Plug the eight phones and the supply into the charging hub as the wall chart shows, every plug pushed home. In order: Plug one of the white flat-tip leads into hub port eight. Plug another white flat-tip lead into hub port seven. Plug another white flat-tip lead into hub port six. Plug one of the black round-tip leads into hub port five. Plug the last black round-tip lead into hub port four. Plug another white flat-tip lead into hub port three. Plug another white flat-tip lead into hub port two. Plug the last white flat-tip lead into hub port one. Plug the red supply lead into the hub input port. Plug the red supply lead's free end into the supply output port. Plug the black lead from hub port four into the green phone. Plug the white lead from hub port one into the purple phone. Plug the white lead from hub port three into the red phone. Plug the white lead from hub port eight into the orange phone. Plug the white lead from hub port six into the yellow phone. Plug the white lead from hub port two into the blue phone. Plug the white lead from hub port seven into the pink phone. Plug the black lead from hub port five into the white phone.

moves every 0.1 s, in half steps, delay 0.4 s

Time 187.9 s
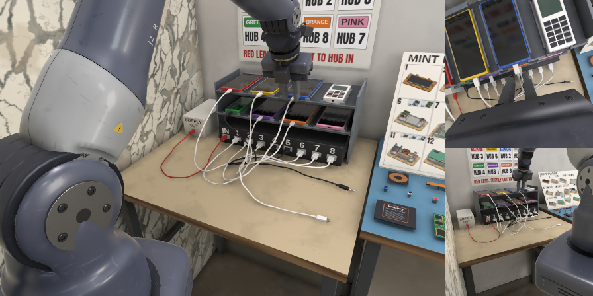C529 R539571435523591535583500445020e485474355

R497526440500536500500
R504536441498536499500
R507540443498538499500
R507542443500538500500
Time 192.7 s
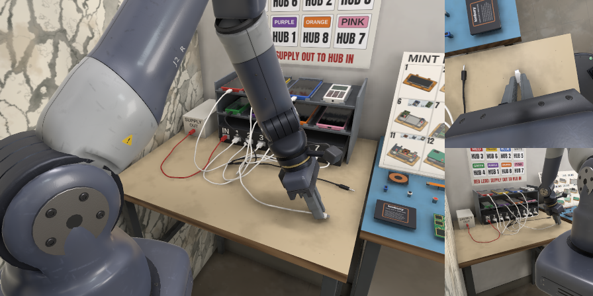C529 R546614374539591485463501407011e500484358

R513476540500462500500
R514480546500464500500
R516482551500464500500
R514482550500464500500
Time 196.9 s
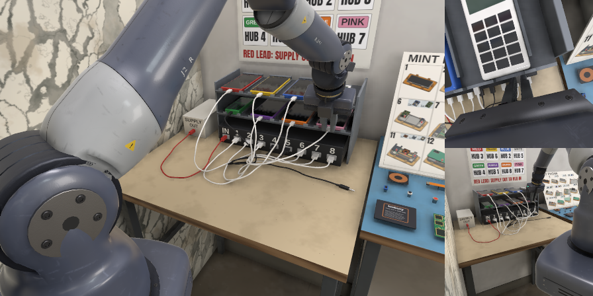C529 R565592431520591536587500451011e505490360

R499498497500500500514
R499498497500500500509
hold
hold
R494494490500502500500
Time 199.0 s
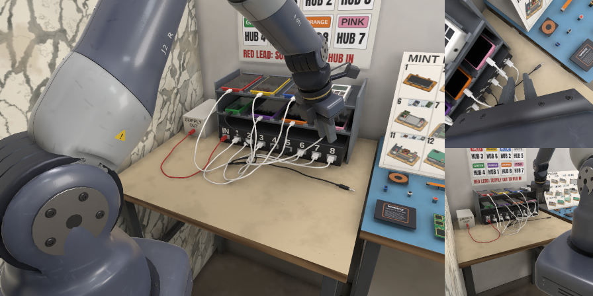C529 R559589411535592518541503409020e496479354

R513512475499536502500
R513514480499534502500
R511516483499536502500
R509518487499536502500
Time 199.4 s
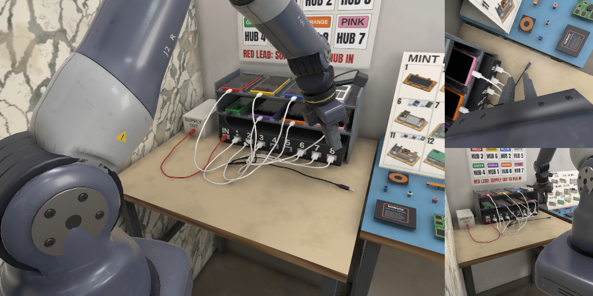C529 R561591405536593508515503401020e497480354

R506520492499536502500
R505522498501534503500
R504524505501534503500
R503526506499534502500
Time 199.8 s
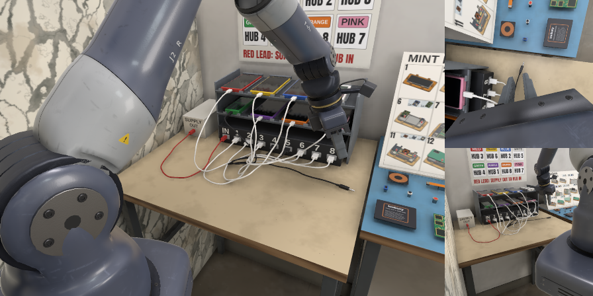C529 R564594401535594498488503401020e500483356

R503526508499536502500
R502528505498536504500
R503530499501534503500
R505530496501528503500
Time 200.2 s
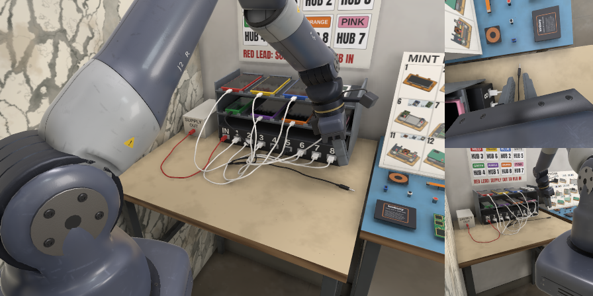C529 R566599400531594490462502408020e503489360

R505526491499520502500
R504520493500512500500
R503512495
R502506496500502500500
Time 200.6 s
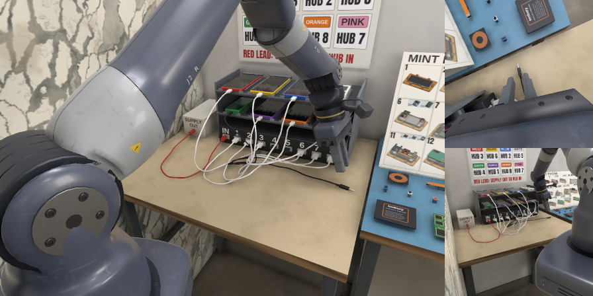C529 R566606402525595481439501421020e507497364

hold
R499500497
R499500497
hold
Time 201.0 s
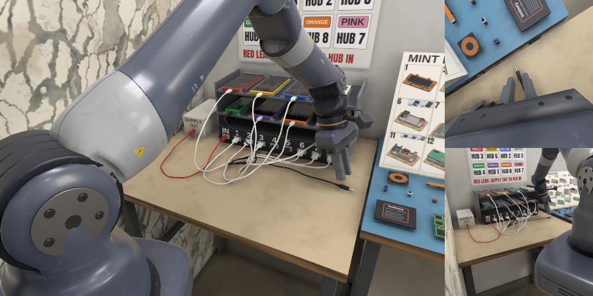C529 R568611400522595479431500428020e510501366

hold
hold
R500512500500496500496
R499524502500492500500
R497526501500492500500
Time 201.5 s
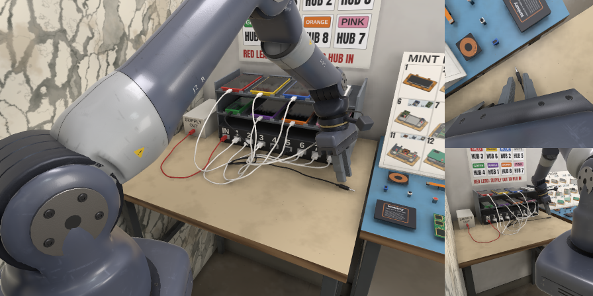C529 R568611400522595478431500428020e510502366

R498520499
R498518499
R500516500
R500508500
hold
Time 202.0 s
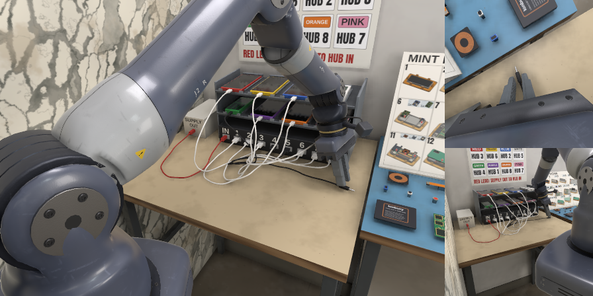C529 R568616400523595479434500425016e511505367

R499504497500500500495
hold
R499504497500500500500
hold
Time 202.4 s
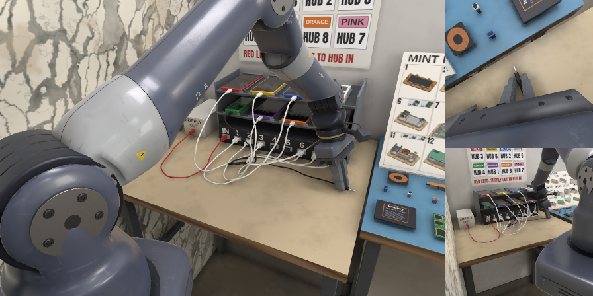C529 R568618401523595479434500425015e511506367

hold
hold
R497504496499500502490
hold
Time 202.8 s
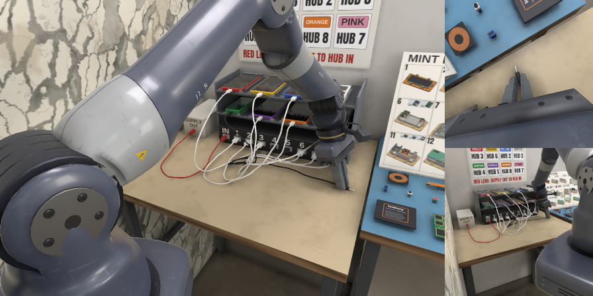C529 R568618401524595480434501425010e511506367

hold
hold
hold
hold
R497486496500494500500
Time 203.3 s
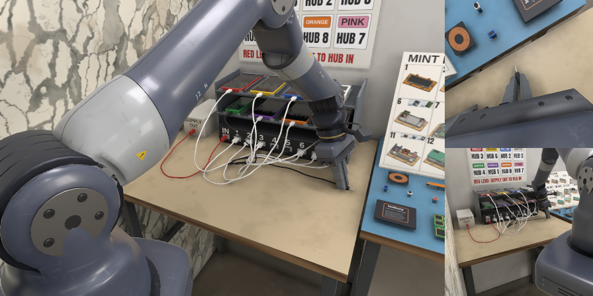C529 R568618401523595480434500425008e511506367

R497468496500488500500
R501454498500478500500
R498454499499470502500
R496454500500464500500
R492456498500462500500
R488460496500462500500
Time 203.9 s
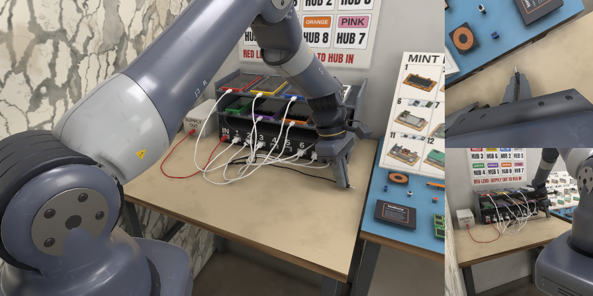C529 R568615401524595481437501422008e510503366

R485460494500464500500
R481462493500464500500
R479462493500464500500
R478464495500464500500
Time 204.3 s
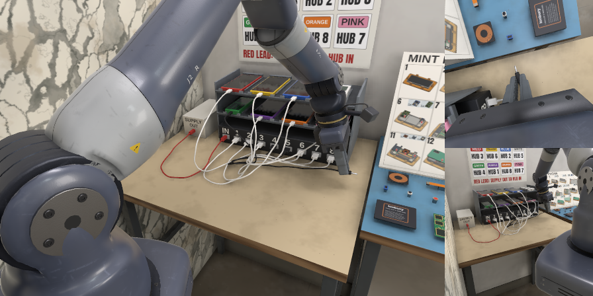C529 R567606401528595487459500409008e507494362

R477464497499462502500
R481464501499462502500
R486466506502464501500
R487466511502464501500
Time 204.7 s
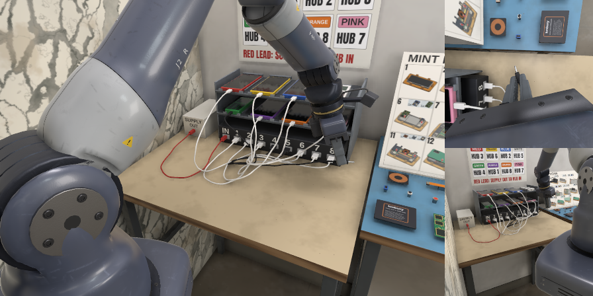C529 R563598400531595496486500401008e502485357

R490468515500464500500
R493468521500464500500
R495468527500462500500
R498468530500462500500
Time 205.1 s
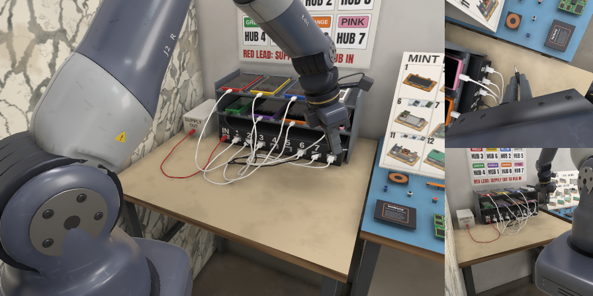C529 R559589400530595506518500402008e496477351

R499470531502462501500
R499470531502464501500
R501470532500464500500
R502472535500462500500
